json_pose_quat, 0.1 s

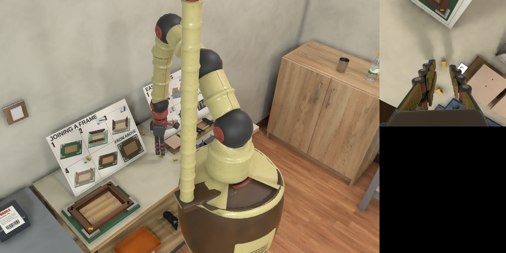R 534 70 56, -1 0 -100, 84 -55 -1, 27. Base. Camera -712 530 1299, 69 -34 -64, -42 -91 3
{"arm": {"position": [0.534, 0.070, 0.056], "rotation": [0.004, -0.880, -0.474, 0.006], "gripper": 0.027}, "base": [0.000, 0.000, 0.000]}

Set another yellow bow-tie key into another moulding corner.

{"arm": {"position": [0.535, 0.070, 0.056], "rotation": [0.001, -0.880, -0.475, 0.003]}}
